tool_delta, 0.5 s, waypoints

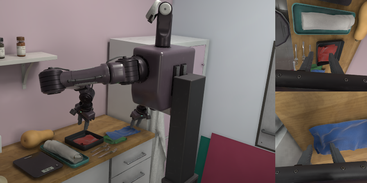R 25 790 1913, -27 93 24, -75 -5 -66, 45. L -257 634 1501, -16 92 35, -74 -35 58, 40. Base. Camera 1708, 2 27 96, 100 -6 0

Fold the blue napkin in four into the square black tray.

R497499495500499500500 L500500500 B500500500
